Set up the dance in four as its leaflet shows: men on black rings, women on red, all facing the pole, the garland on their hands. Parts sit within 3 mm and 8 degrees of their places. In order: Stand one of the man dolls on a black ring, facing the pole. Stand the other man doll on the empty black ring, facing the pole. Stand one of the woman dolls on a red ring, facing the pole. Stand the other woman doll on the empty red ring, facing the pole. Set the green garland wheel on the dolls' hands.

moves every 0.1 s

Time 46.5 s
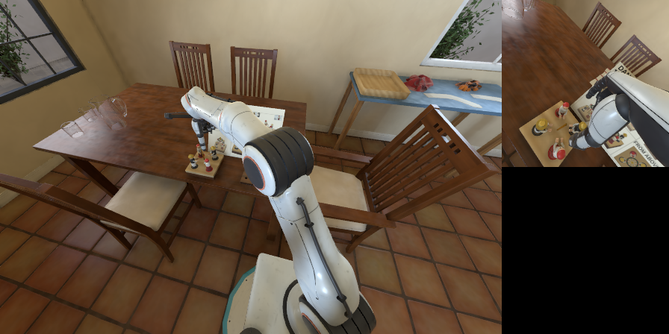C549 R443635416493600498483500599071t521503677i521629678m509562606r486557593l470556585e513550299

R550502484498492510500t500511500i500488500
R546503486497493510500t500510500i500487500
R544504487497493509500t500510500i500487500
R544504487497493509500t500509500i500488500
R544505486496493509500t500509500i500495500
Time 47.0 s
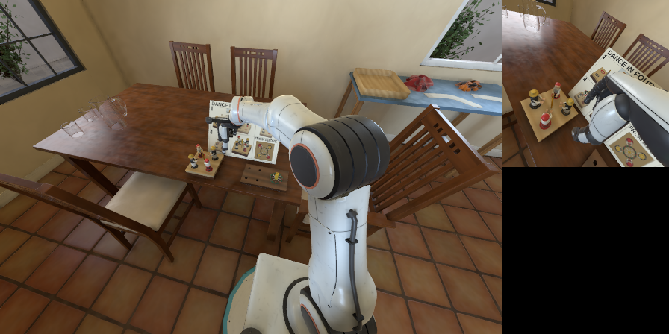C549 R464637409478597494471500596045t521519677i521610678m509562606r486557593l470556585e529540291

R546506486495492509500t500509500i500495500
R549507486495491510500t500499500i500498500m500500499
R551507486495491511500t500499500i500496500m500500497r500501498l500500498
R551508485495491511500t500503500m499500500r500500501l500499500
R550509484494491510500t500505500m499500500r499500500l500500499
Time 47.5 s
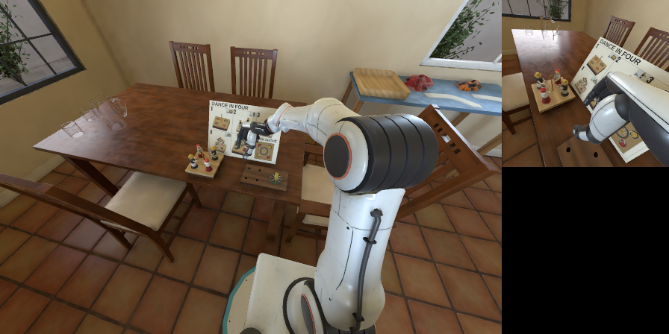C549 R489641401463591483457500590037t521524677i522603678m509562604r486557592l470556584e541539292

R550509485494490510500t500502500m500500502r499500501l500500501
R551511485493490510500t500502500
R550512485493490509500t500503500i500497500m500500498r500500499l501500499
R550514485492490509500t501502500i500499500m500501500r500500501l501500500
R549515485492490509500t500501500i499500500
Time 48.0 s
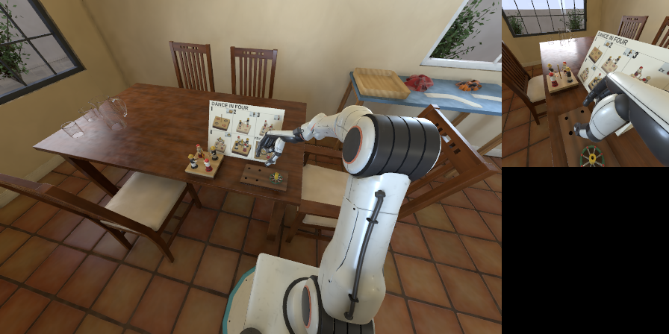C549 R517647391451580466442499581030t521530677i522601678m509561604r486557593l470556584e554546302

R545519487492491508500r500500501l500500501
R537521489492492507500i500501500m500500501
R525523492493493506500
R514521496495494504500
R505513498
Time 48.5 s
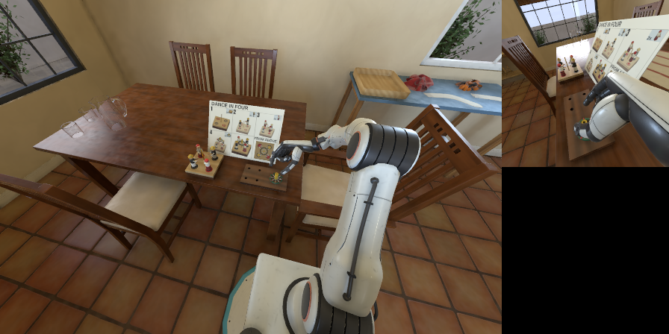C549 R533657386447569451432499573031t521530677i522603678m509562605r486557594l469555585e565559314

hold
hold
R500499499
hold
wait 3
R499499499
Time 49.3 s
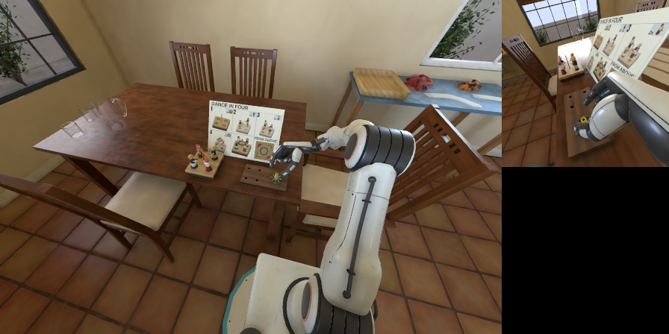C549 R534658385447569450431500572031t521530677i522603678m509562605r486557594l469555585e565560315

hold
hold
hold
R500508498t500505500i499496500
R499516497t500506500i499495500
R499518497499500501500t500506500i500495500
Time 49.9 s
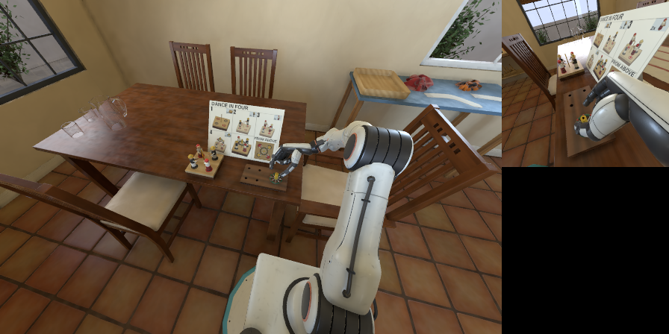C549 R533662385447569450431500572026t521534677i521600678m509562605r486557594l469556585e565561316

R499514499t500505500i500494500
R500509499t500505500i500494500
R500505499t500505500i500494500
Rt500505500i500494500
Rt500505500i500494500
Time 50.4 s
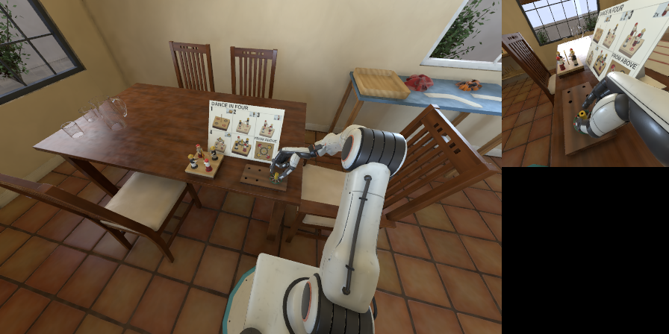C549 R533667385447568449431500572014t522542677i522592678m509562605r486557594l469556585e566564318

Rt500505500i501494500
Rt500505500i501494500
Rt500501500i501494500
Ri500494500
Ri500494500
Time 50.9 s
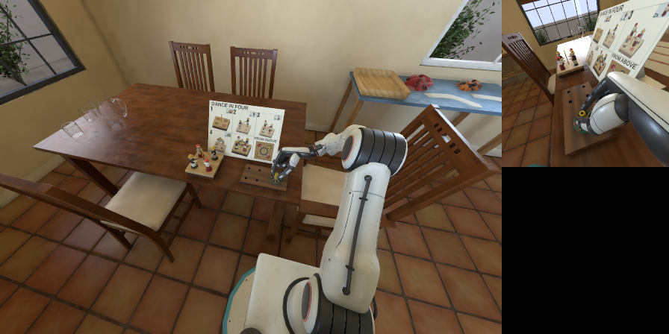C549 R533667385447568449431500572006t522545677i523583679m509562605r486557594l469556585e566564318

Ri500494500
Ri501493500
Rt500506499i501496499m500500499r500500499
R500496499t500509498i501495498m500500496r500500496l501501497
R500491499m500499495l501501496
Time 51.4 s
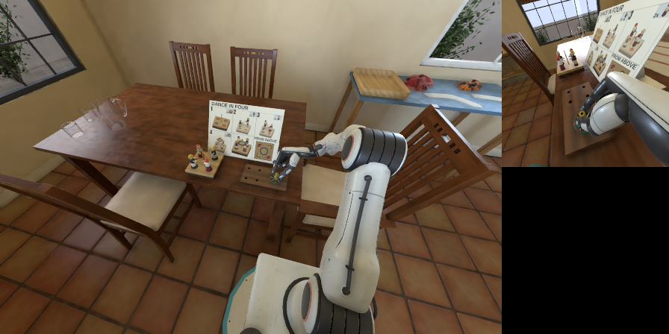C549 R533666385447568449431500572004t521545677i523579679m509562604r486557593l470556584e566564318

R499480499t501510498i501492498m500500495r500500496
R495471500m500500495r500500496l500501497
R482466504m500500496r500500496l500501497
R467467507t500508498i501491497m500500496r500501496l500501497
R456472509
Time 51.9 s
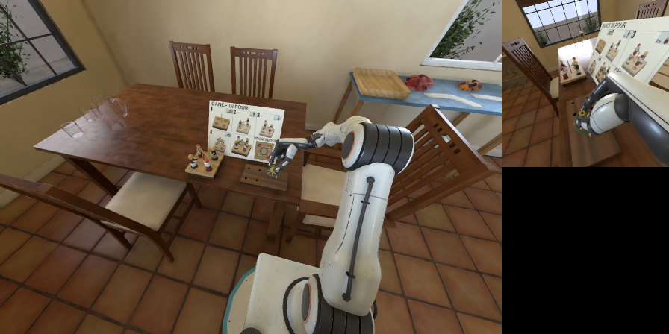C549 R525652387447568449431500572002t521547677i523579679m509562597r486557586l469557578e561557313

R452477511501500500500
R451480511t501508498m500501499r500502498l501500499
R451481511
R450483512
R450484512
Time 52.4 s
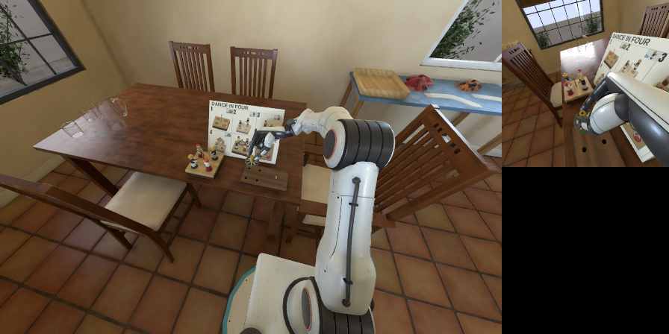C549 R499642394448568449431500572003t521547677i523579679m509563595r486559584l470558576e549554313

R450484512
R449485512501501501500
R450486511
R450486512
R450487512501501501500
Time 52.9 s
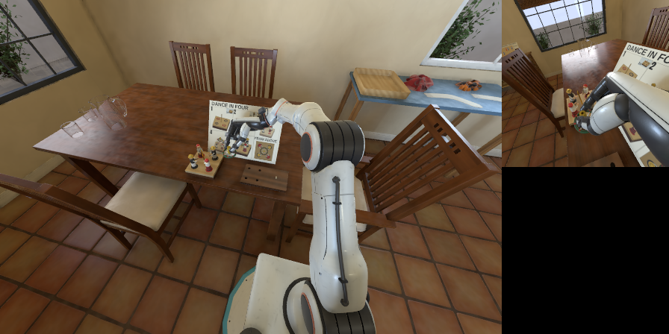C549 R471634401448568449430500572003t521547677i523579679m509563595r486559584l470558576e538557315

R449489512
R449490512
R450492512
R454499511
R461505510
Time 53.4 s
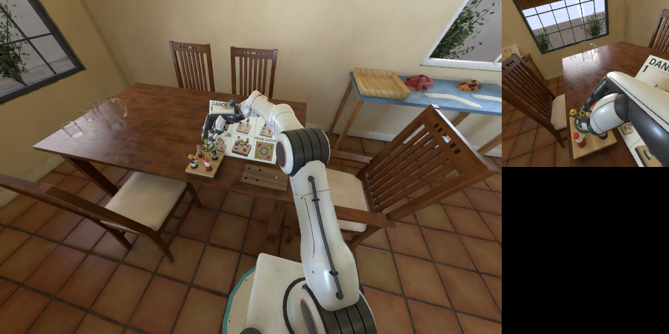C549 R444630408448569449430500572003t521547677i523579679m509563595r486559584l470558576e527566321

R475511506
R489514503
R499510501
R501503500
hold
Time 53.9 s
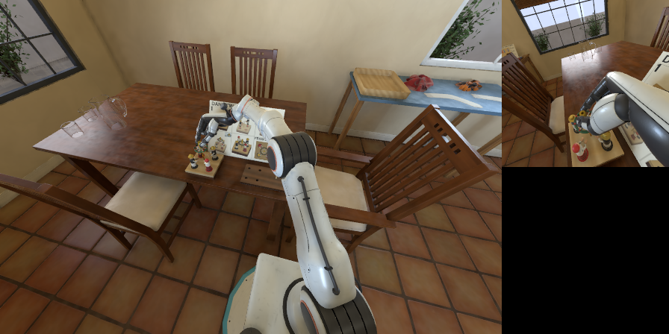C549 R437635410447568450431499572003t521547677i523579679m509563595r486559584l470558576e523571323

hold
hold
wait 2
R502499499
Rt502508498m500500499
hold
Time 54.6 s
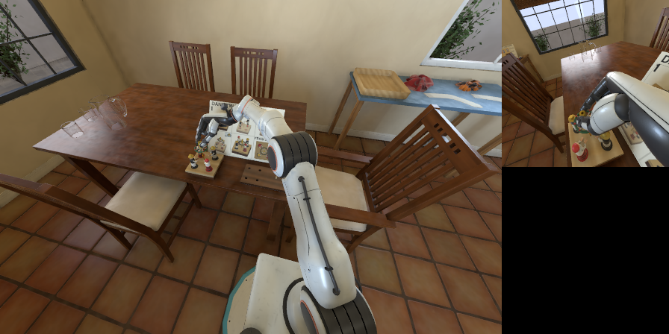C549 R437635410447568450431499572003t522547677i523579679m509563594r486559584l470558576e524571323

hold
R500501498500501500500
R500505497500502500500
R500505497
R501505498
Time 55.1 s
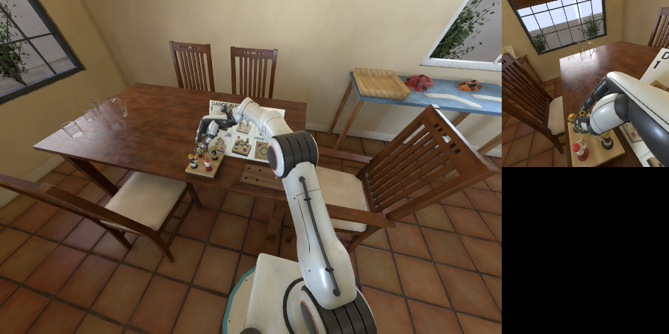C549 R437637409446568451432499574003t522547677i523579679m509563594r486559584l470558576e524570322

R501505499
R501507499
R500508499
R500510499
R501512498
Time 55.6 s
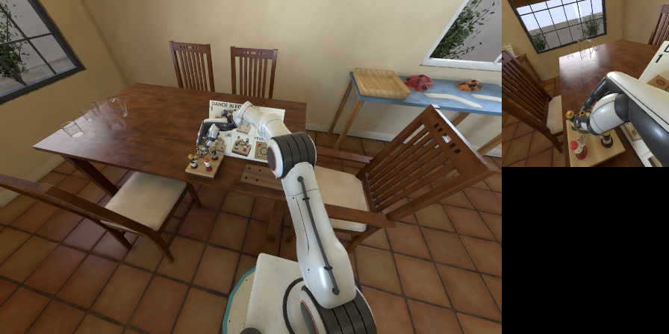C549 R437642409446569451432499574003t522547677i523579679m509563594r486559584l470558576e523571323

R501513498
R501512499
R501511499
R501508499
R501506499
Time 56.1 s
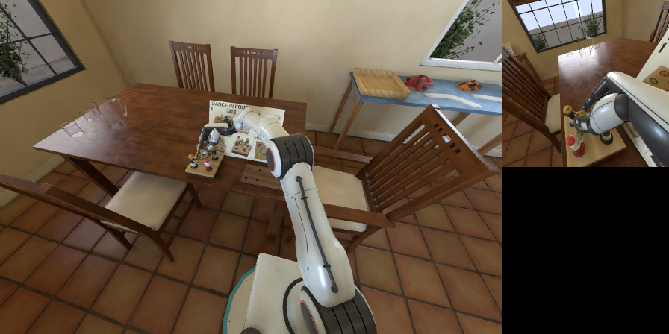C549 R437649409446568451432499574003t522547677i523579679m509563594r486559584l470558576e523573324

R501504499
hold
hold
R501499499
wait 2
Rt500506499i501493498
Rt500502500i500498500
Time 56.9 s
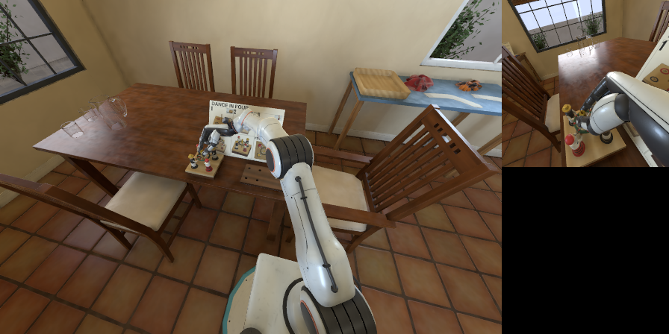C549 R437650409446568451432499574003t522547677i523579679m509563594r486559584l470558576e523574325

Rt500499500i500501500
Rt500499500i500501500
Rt500498499i500502499
Rt500498500i499502500
Rt500495499i499507499m500500502r500499502l500500501
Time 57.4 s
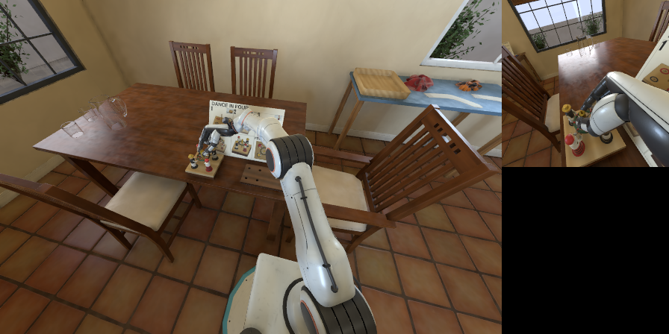C549 R437650409446568451432499574007t522544677i522582679m509563594r486559584l470558576e523574325

Rt500491500i499513499m500498505r500498504l500498503
Rt500487500i499516499m500498506r500499507l500498506
Rt500490500i499513500m500498506r500499506
Rt500496500m500499504r499501504l501499503
Rt500501500i500502500m500500503r500500503l501500502
Rm500501503l501500502
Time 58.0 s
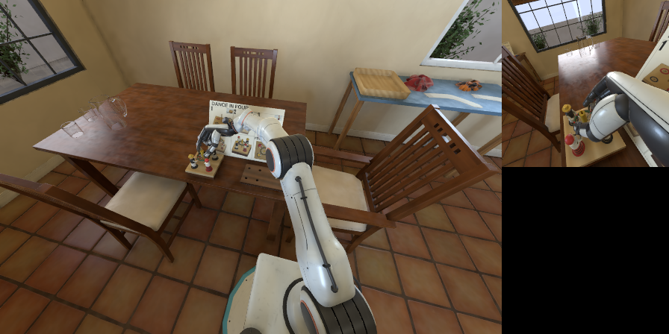C549 R437650409446568451432499574027t522532677i521600678m509560602r486558592l470555583e523574325

hold
R500497499m499501502l500500501
R500491499
R501482498
R501470499
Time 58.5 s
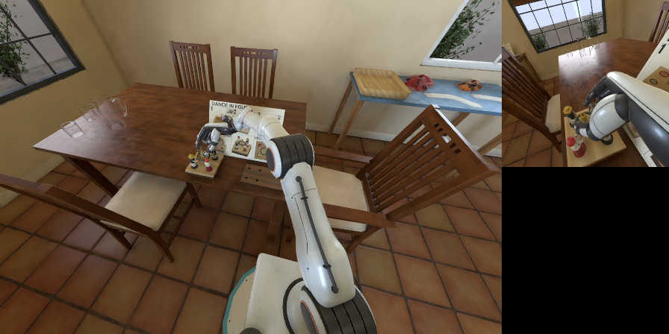C549 R437648409446568451432499574026t522533677i522600678m509561605r486557593l470555585e523573324

R503462500
R509459502
R516461504
R522468506
R523477506
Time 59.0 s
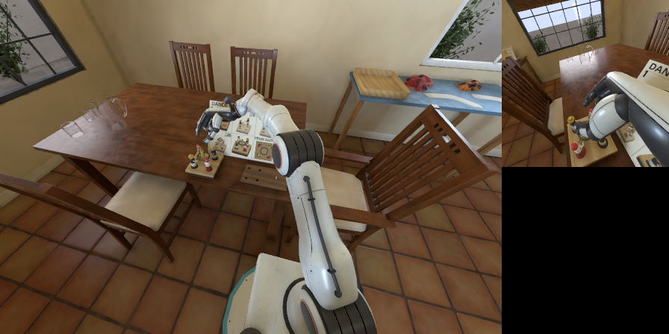C549 R443627412446569452433499574026t522533677i522600678m509561605r486557593l470555585e526567321

R519484505
R513488504
R507493501
hold
hold
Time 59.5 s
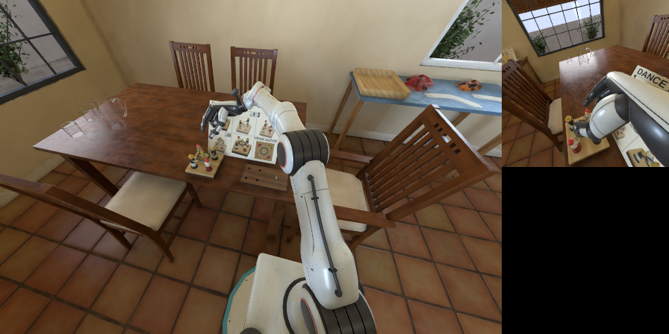C549 R449622414446569451432499574026t522533677i522600678m509561605r486557593l470555585e529567322

hold
R500491499t500498500i500502500
R498485498
R488495494501500499500
R479512491
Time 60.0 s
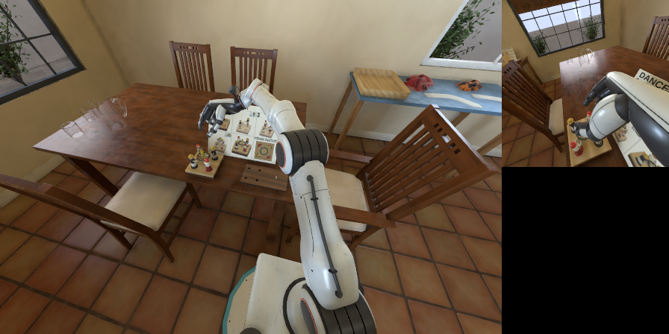C549 R445621413447569452432499574029t522531677i522602678m508562605r486557593l470555585e528567321

R476527491501500499500
R481534493501501499500
R487536494
R493532496501501499500
R497525498
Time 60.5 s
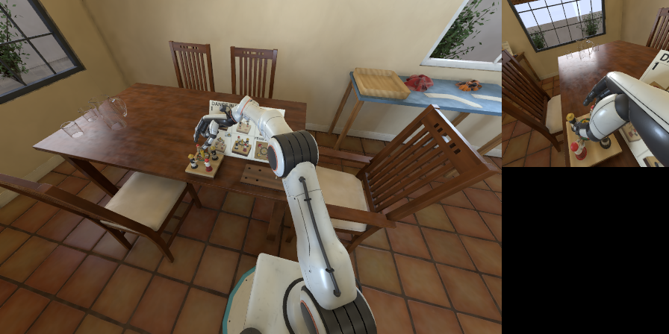C549 R437637410448571452433500574029t522531677i522602678m508562605r486557593l470555585e523569322

R499516498
R500508498
R501502499
R501499499
hold
R501500499t500505500i500497500
